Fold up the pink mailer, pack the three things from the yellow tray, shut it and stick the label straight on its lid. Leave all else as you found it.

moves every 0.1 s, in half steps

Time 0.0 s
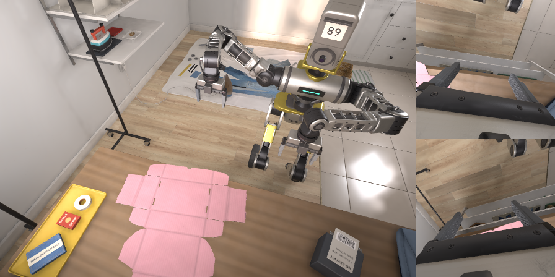C550 R501664443500600499593500464110e513620513 L585679376500600500593500464110e656635385

hold
R500494500 L500494500
R500482500e500482500 L500482500e500482500
R500470500e500468500 L500470500e500468500
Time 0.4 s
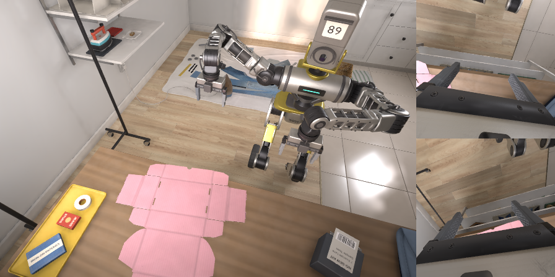C550 R501661443500600499593500464110e513619513 L585676376500600500593500464110e656633385

R500470500e498466500 L500470500e500466498
R500482500e498480500 L500482500e500480500
hold
hold
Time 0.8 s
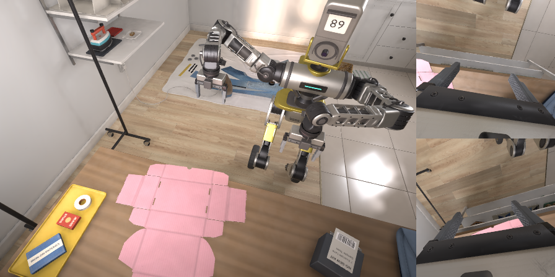C550 R501658443500600500593500464110e513614513 L585673376500600500593500464110e656628385

hold
R500498500
hold
B500500498
B501500492
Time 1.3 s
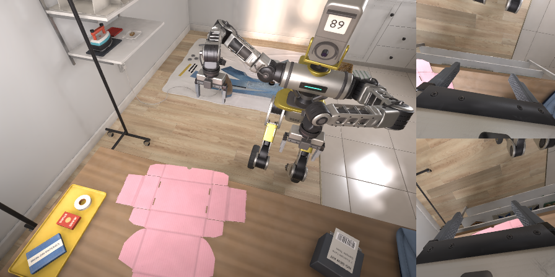C550 R501658443500600499593500463110e513614513 L584673376500600500593500464110e656628385

B503500484
B504500475
R500500502 B505500466
L498500502 B506500458
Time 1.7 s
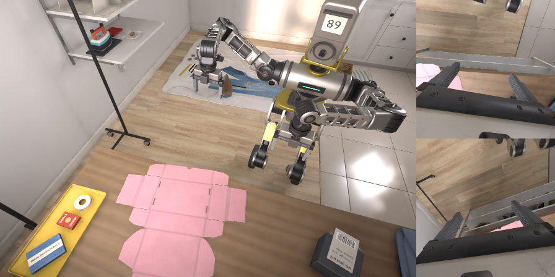C550 R498658453500600499590500456110e515614520 L575673379500600500590500456110e648628382

B508500451
B509499444
B510499438
R498500502 B510499433
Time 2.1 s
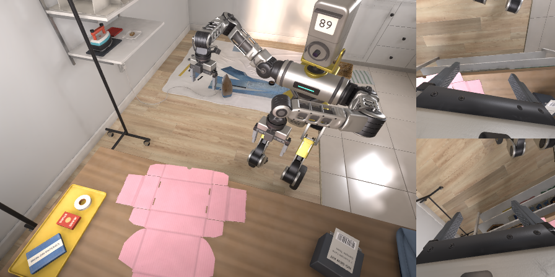C550 R492658473500600499581499441110e521614536 L555673387500600500581500441110e629628377

R500500502 B511500428
B512499424
B512499421
B512499419
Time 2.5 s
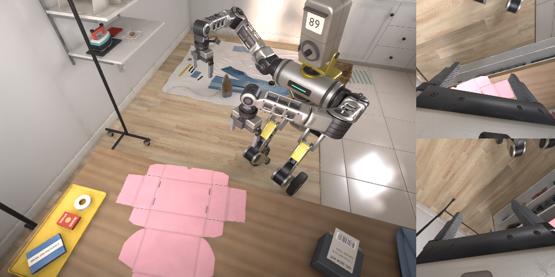C550 R491658501500600499565499424110e533614554 L532673402500600500565500424110e602628375

L500498502 B513499418
B513499418
B513499419
B512499421
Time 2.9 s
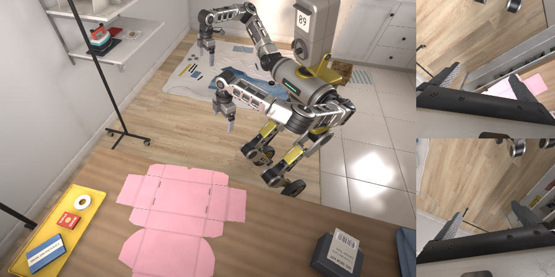C550 R497658529500600499544499410110e551614571 L512673424500600500544500410110e574628381

B512499424
B511499427
B510500432
B509500437
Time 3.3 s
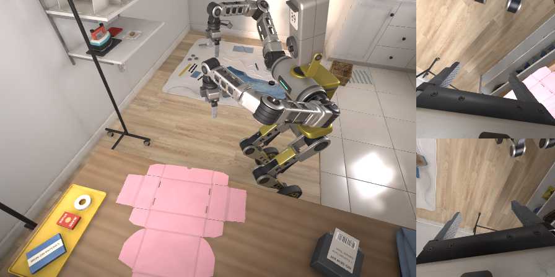C550 R508658552500600499524499403110e570614582 L500673446500600500524500403110e550628391

L500500498 B509500443
B508499449
R498500500 B507499457
B505500465
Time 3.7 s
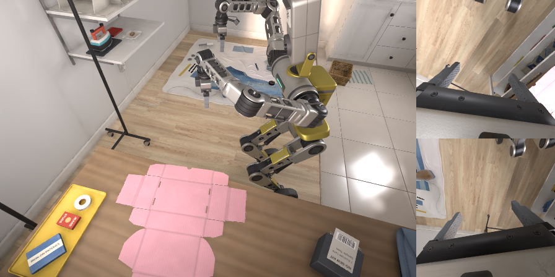C550 R517658567500600499509499400110e585614587 L494673462500600500509500400110e535628402

L500500498 B504500473
R500500498 B503500481
B502500490
R498500498 L500500498 B502500498
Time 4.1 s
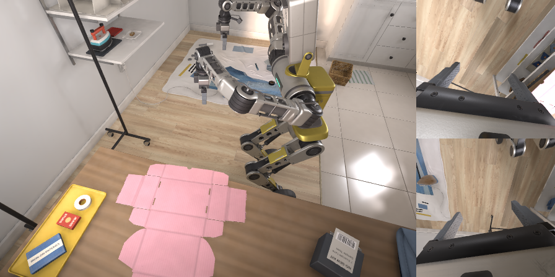C550 R521658571500600499504499400110e590614588 L493673467500600500504500400110e530628406

B507500502
B514500503
B523500503
B530500504
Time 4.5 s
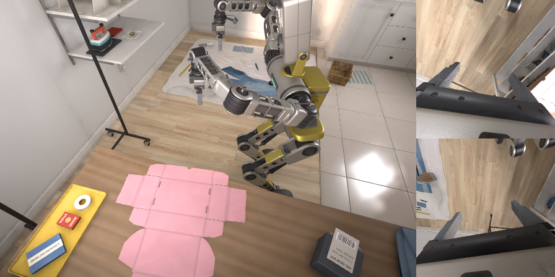C550 R513658569499600500505500400110e584614587 L486673466500600500505500400110e525628405

B537500505
B543500507
B550501508
B555501508
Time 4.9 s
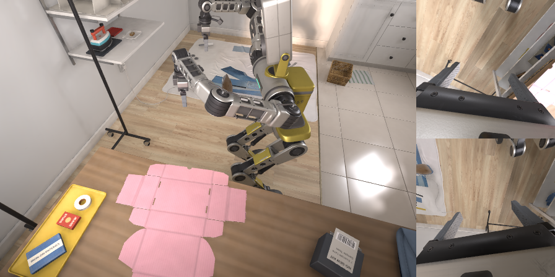C550 R491658566499600500507500400110e563614586 L466673462500600500507500400110e507628402

B559501509
B563500510
B566500510
B569501510
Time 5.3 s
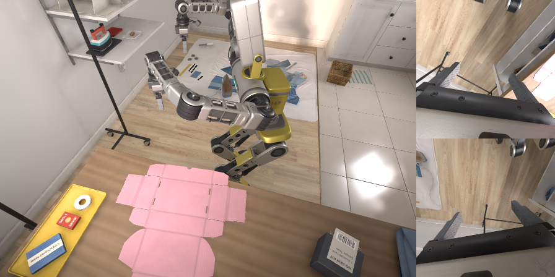C550 R460658561500600500510500401110e532614583 L439673456500600500510500401110e482628398

B571501511
B571501511
B571500511
B570501511
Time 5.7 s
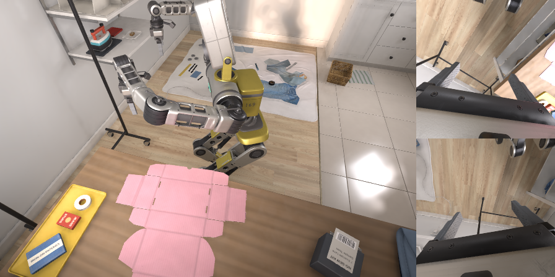C550 R426658554500600500514500401110e498614578 L408673449500600500514500401110e454628392

B568501511
B566501510
B563500509
B558500509
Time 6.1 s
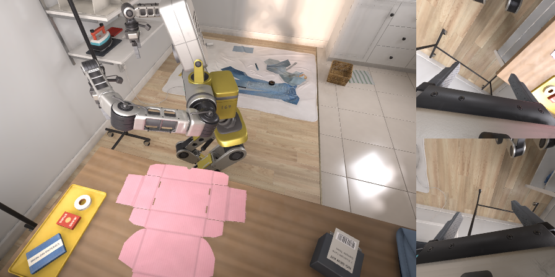C550 R395658547500600500516500401110e465614573 L380673441500600500517500401110e427628385

B553500509
B548501508
B542501506
B535500505
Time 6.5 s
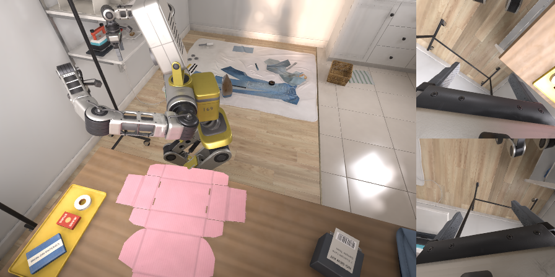C550 R373658541500600500519500402110e442614568 L361673434500600500519500402110e408628380

B528500504
B520500503
B513500502
hold
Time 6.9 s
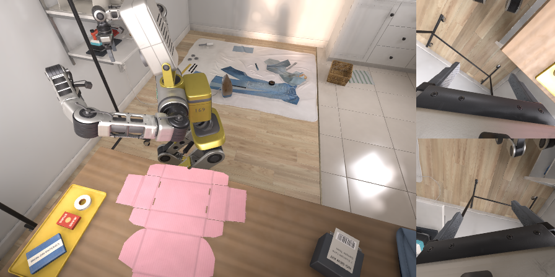C550 R365658538500600500519500402110e431614566 L354673432500600500520500402110e399628377

B501500504
B500500510
B501500517
B501500524
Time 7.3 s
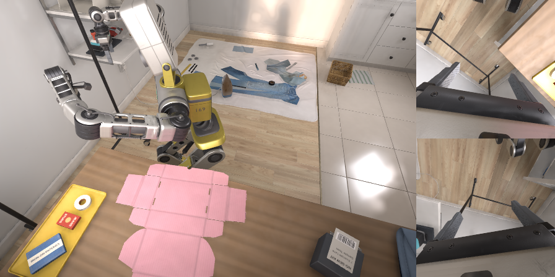C550 R362658535500600499523500403110e428614565 L354673428500600500523500403110e401628375

B501500532
R500500498 B501500539
R498500498 L500500498 B501500545
B501500551
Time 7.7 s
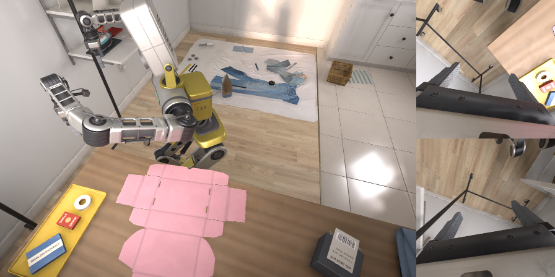C550 R352658521500600499535500406110e415614560 L358673414500600500535500406110e410628368

B501500557
B501500562
B501500567
B501500571
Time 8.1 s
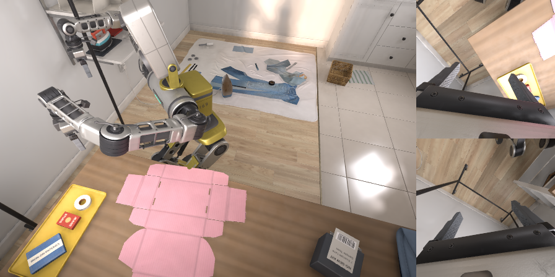C550 R341658497500600499552500415110e395614548 L367673393500600500552500415110e426628358

R500500498 B501500575
L500500498 B502500578
B502500580
B501500582
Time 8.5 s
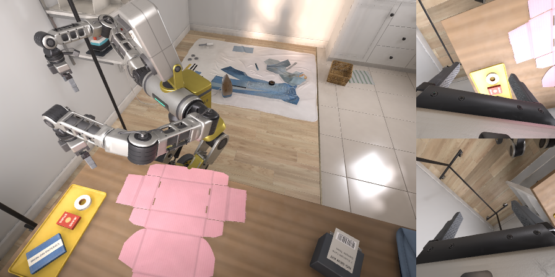C550 R333658465500600500571500430110e375613528 L383673370500600500571500430110e449628351

B501500583
B501500584
B502500584
B502500583
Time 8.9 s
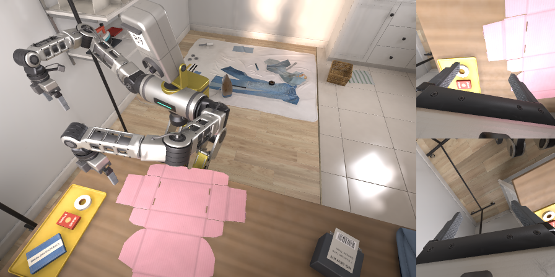C550 R334658430500600500587500450110e358613501 L406673351500600500587500450110e475628349

B502500581
B501501578
B501501576
B501500572
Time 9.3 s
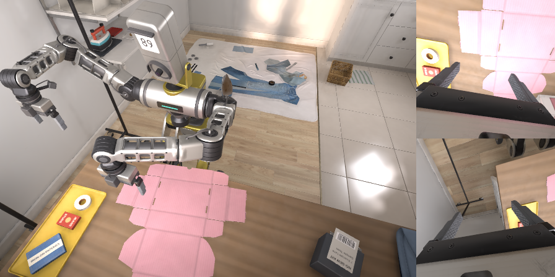C550 R343658399500600500596500472110e349613473 L431673339500600500596500472110e499628353

B501499568
B501500564
L500500502 B501500559
B501500553
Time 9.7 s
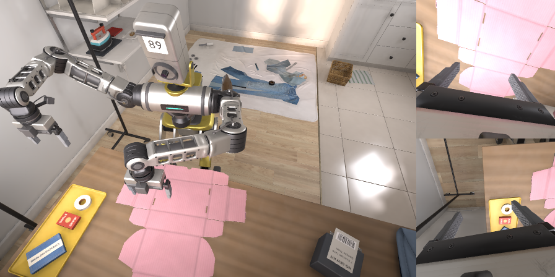C550 R354658376500600500600500490110e347613450 L453673335500600500600500490110e517628361

R498500502 B501500547
B501500540
B501500533
L498500500 B501500527
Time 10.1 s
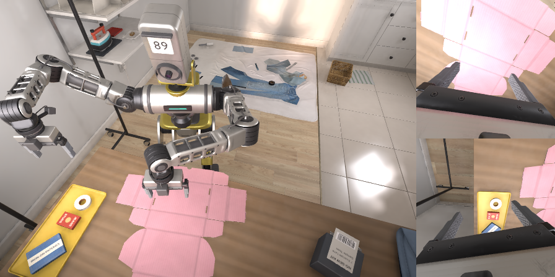C550 R363658363500600500600500502110e348614434 L466673333500600500600500502110e528628368

B500500520
B500500512
R498500502 L498500502
R498500502
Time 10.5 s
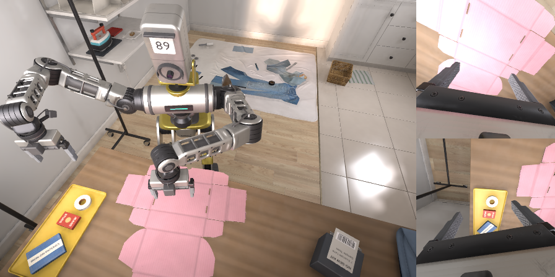C550 R366658360500600500600500505110e348614430 L469673333500600500600500505110e531628370

hold
hold
hold
B499500500
B492500500
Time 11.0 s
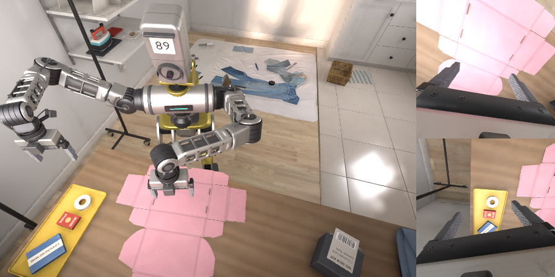C550 R366658361500600500600500505110e348614430 L469673334500600500600500505110e530628370

B482500500
B477500500
B484500500
hold
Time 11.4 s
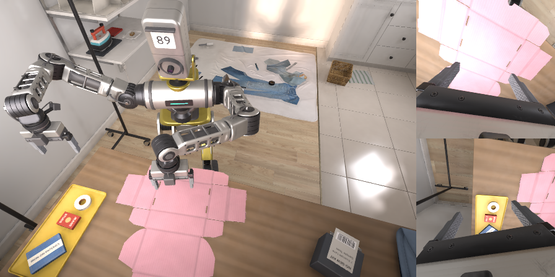C550 R365658369500600499600500505110e348614438 L469673342500600500600500505110e530628378

hold
hold
hold
hold
hold
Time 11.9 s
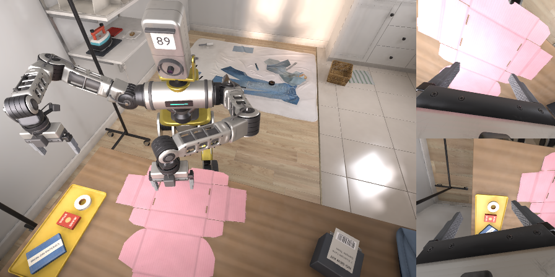C550 R365658368500600500600500505110e348614437 L469673341500600500600500505110e530628378

hold
R500502500
R502504502498500498500
R504506504
R505508505496500496500e497504512
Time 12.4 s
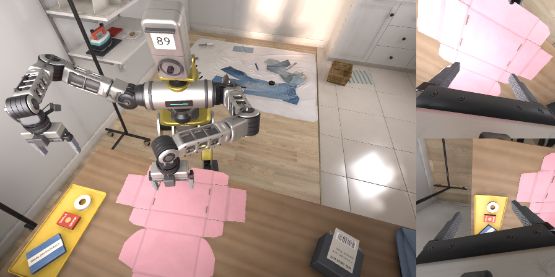C550 R366659369502600498600498505110e347615438 L469673341500600500600500505110e530628378

R507512505496498496500e496506514
R509514507495498493500e494510515
R511518509495498491500e492514517
R515520510495498491500e490518519
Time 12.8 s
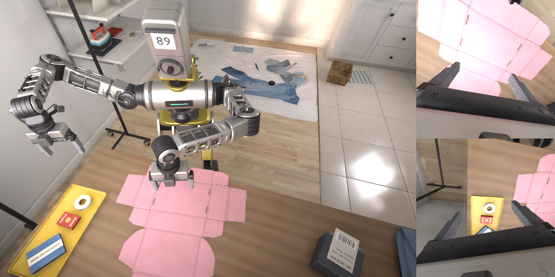C550 R368662370507600495600493506110e346617442 L469673341500600500600500505110e530628378

R519522508493496491500e490520519
R523522509491496489500e489522521
R529524509491496487500e488526521
R534526506490494485500e488530517
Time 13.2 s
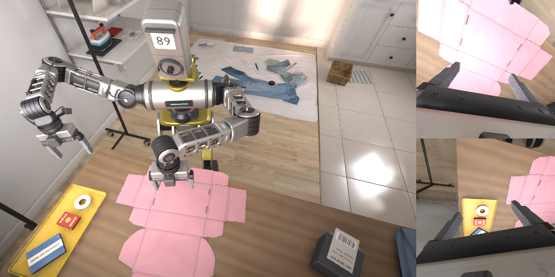C550 R374667372516598489598485510110e343622446 L469673341500600500600500505110e530628378

R538526500488492484500e486534514
R541526491482492486500e484542512
R543524473471492487500e485546508
R543518445459492489500e484550500
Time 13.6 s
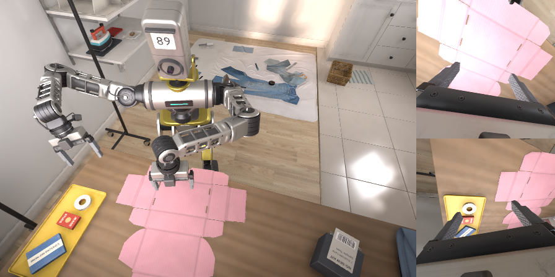C550 R383673368527592473595478520110e340631449 L469673341500600500600500505110e530628378

R538502416445492492500e485554488
R532482395434490496500e488548480
R529460387428490500500e491544473
R529440391423488503500e494542469
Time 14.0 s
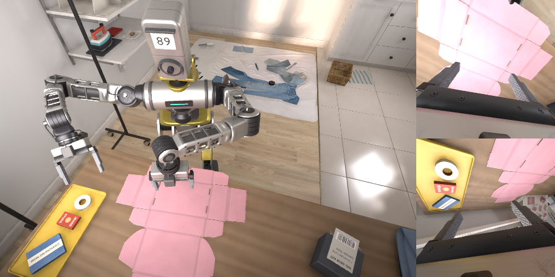C550 R390668346533569435593489536110e337642444 L469673341500600500600500505110e530628378

R534420401421486505500e496536467
R542408416419482505500e496534467
R552400436419478505500
R563392459419474507500
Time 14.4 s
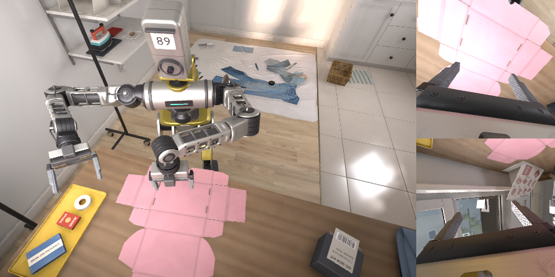C550 R401648330543523413586518548110e337650436 L469673341500600500600500505110e530628378

R578392485418470509500
R591396511418464513500
R600404538420460515500e507524455
R607416563420456517500
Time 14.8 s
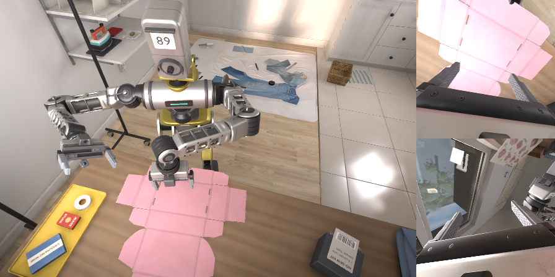C550 R421626334566479428569555548110e338656427 L469673341500600500600500505110e530628378

R612432590421450521500
R612454610423448523500
R610476628422448527500e518514448
R601502637422448531500
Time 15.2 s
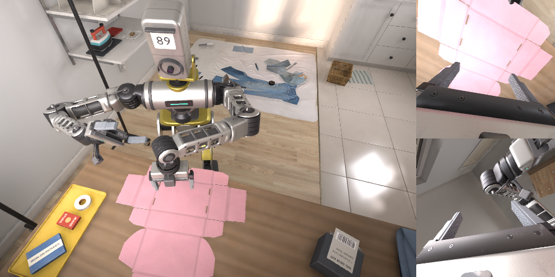C550 R446618360591465478540588526110e341658416 L469673341500600500600500505110e530628378

R588526641421448537500
R574546640421450539500
R559566630423452541500
R541584614424454545500
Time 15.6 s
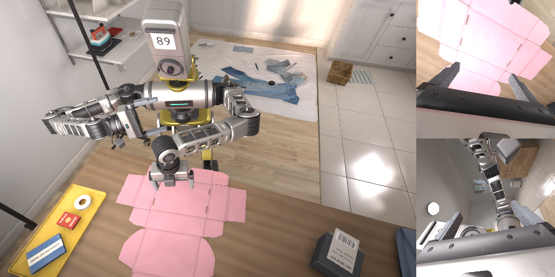C550 R461630389596496526510597478110e346657406 L469673341500600500600500505110e530628378

R523596593426456548500
R508602569428460548500e525462463
R495604546430466548500e524458469
R483598522432470548500e521458472
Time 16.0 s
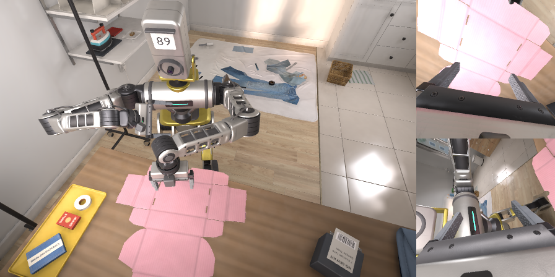C550 R462652402578548540492572431110e351649398 L469673341500600500600500505110e530628378

R474590501436474547500e527456475
R468580484440476545500e527454479
R463566472442480546500
R462550461445486542500
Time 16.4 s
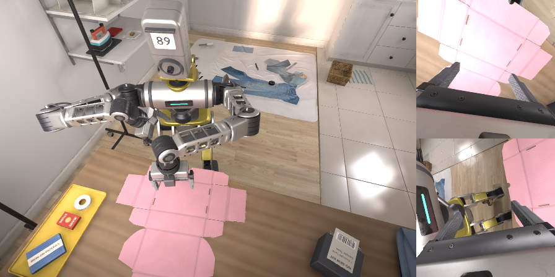C550 R454668398550584520488530405110e356640393 L469673341500600500600500505110e530628378

R461538453449488538500
R463524451453490537500
R465514452456494533500e519464494
R469506454460496530500e516464498
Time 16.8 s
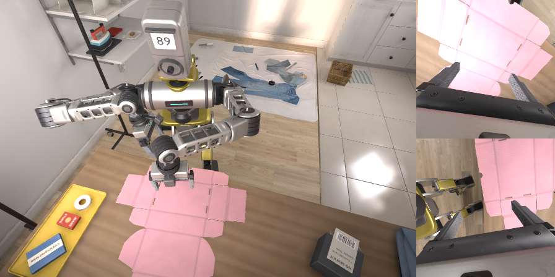C550 R447673388526596490491493401110e360633391 L469673341500600500600500505110e530628378

R471498458467496526500e514468500
R476494465471496523500
R479492469474498517500
R485492474478500514500
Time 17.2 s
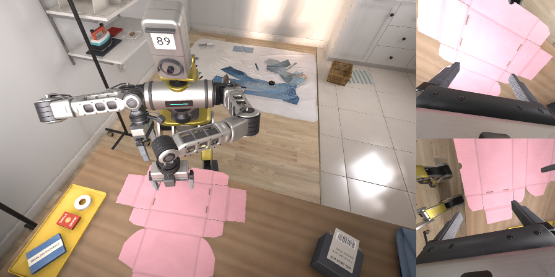C550 R442671380512595470496470405110e363627391 L469673341500600500600500505110e530628378

R488492480485500510500
R493494487491500507500
R497496494496500504500
R498498498498500502500
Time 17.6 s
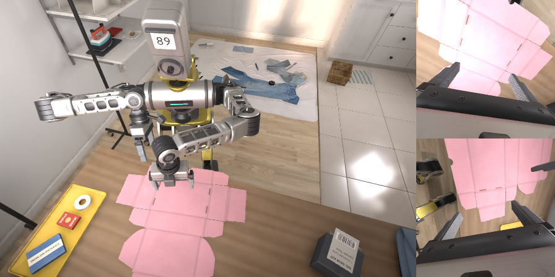C550 R440670378508593464497465407110e364626391 L469673341500600500600500505110e530628378

hold
hold
R507508505502500500493 L508502499500492500500
R519518510506502501473 L517504496502482498500
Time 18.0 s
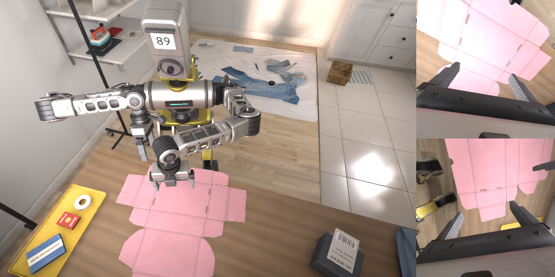C550 R441671378507593465497465406089e365625391 L470673341500600500600500509110e531628378

R536534520512504501500 L533510492502464498500
R549550528516506502484 L550514490504446496496
R565562534520508504500e585498447 L562518487504434496500
R572570539524510505497e597502447 L566518486505424495500
